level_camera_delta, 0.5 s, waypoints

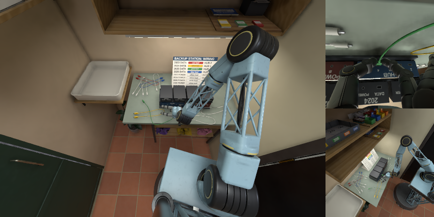R 120 853 550, -7 73 68, -100 -7 -2, 10, tips 0 -19 175, 30 126 155, 0 14 178, -30 125 156. Base. Camera 895, 0 83 55, 100 0 0

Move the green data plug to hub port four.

R501499507500500500490t500530485i500500500m500457472r500501499 B500500500
